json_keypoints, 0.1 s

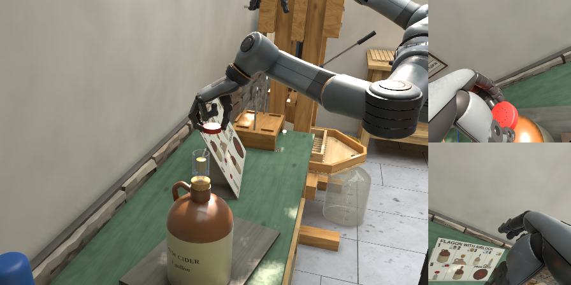R 557 32 1481, 0 0 -100, 100 0 0, 96, tips 17 -13 122, 29 106 123, 6 107 125, -18 107 121. L 481 452 1229, -1 0 -100, -82 -58 1, 40, tips 17 -17 124, 26 -74 124, 6 -73 124, -14 -43 57. Camera -71 1270 1622, 50 -76 -41, -83 -56 3
{"right": {"points": [557.0, 31.4, 1600.6, 498.8, 31.5, 1480.6, 614.8, 31.6, 1480.5], "thumb": [16.8, -12.7, 121.9], "index": [29.1, 106.0, 123.5], "middle": [5.6, 107.0, 124.6], "ring": [-18.0, 106.8, 121.1]}, "left": {"points": [482.3, 452.4, 1348.9, 456.4, 434.6, 1229.3, 505.5, 469.4, 1228.6], "thumb": [17.2, -16.9, 123.7], "index": [26.0, -73.7, 124.5], "middle": [5.6, -73.5, 124.4], "ring": [-13.5, -42.7, 56.6]}}

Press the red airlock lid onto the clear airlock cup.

{"right": {"points": [557.5, 32.0, 1599.6, 499.3, 32.0, 1479.7, 615.3, 32.1, 1479.6]}, "left": {"points": [468.2, 493.5, 1348.1, 447.8, 482.9, 1228.2, 486.8, 505.6, 1228.0], "thumb": [21.0, -51.1, 113.5], "index": [24.0, -55.2, 119.6], "middle": [5.6, -56.1, 118.5], "ring": [-13.4, -42.7, 56.6]}}
